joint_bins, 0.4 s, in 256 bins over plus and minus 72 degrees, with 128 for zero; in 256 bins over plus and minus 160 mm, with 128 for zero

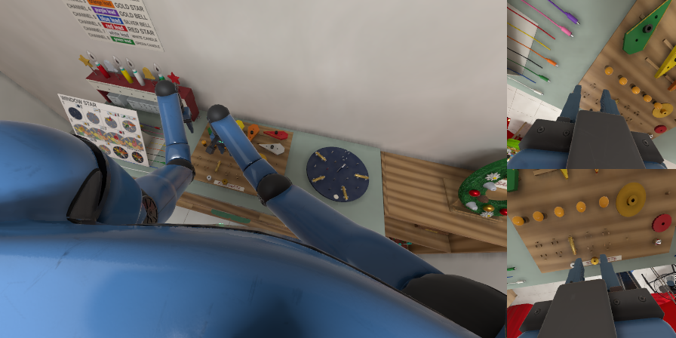R joints -50 47 52 0 -98 50, 475 249 173, 0 0 -100, 0 -100 0, 32. L joints 30 31 80 0 -111 -5, 539 478 172, -1 0 -100, 41 -91 0, 38. Torso joints 745. Base. Camera 92 18 850, 44 12 -89, 27 -96 0

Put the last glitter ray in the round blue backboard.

128 128 128 128 128 128 87 128 128 128 128 128 128 104 128 125 171 128
